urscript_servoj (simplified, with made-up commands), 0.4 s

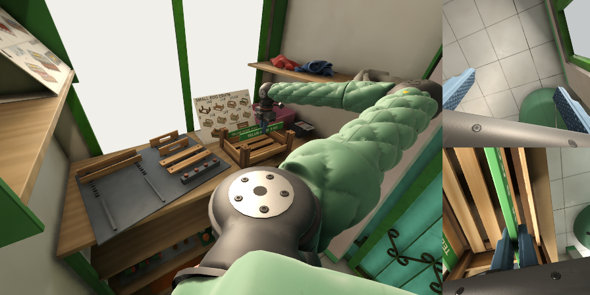R joints 80 131 -93 98 95 -78 -81, 140 -982 179, 0 0 -100, -74 67 0, 8. L joints -15 76 -4 137 58 -91 60, 456 466 51, 6 16 -98, 25 -96 -15, 110. Torso joints 703. Base. Head -72 34. Camera 80 -86 661, 26 -79 -56, -95 -31 0
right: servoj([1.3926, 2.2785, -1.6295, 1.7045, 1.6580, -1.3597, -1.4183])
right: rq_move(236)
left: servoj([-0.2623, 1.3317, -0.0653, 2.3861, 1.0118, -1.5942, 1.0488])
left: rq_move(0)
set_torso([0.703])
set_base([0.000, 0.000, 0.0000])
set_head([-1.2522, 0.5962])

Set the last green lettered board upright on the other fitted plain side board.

right: servoj([1.3786, 2.3283, -1.6474, 1.7249, 1.6389, -1.3398, -1.4460])
right: rq_move(255)
set_base([0.000, 0.000, -0.0002])
